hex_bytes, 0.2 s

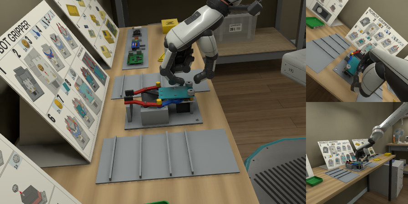R 60 389 756, -2 100 -1, -99 -2 -15, 9, tips 24 45 154, 25 89 157, 9 62 105, -14 57 93, -30 56 84. Camera 1255, -4 50 87, 100 9 0

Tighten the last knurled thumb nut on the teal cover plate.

7F98097F87F67F5709EEF800800800800800800800800800800800800800800800
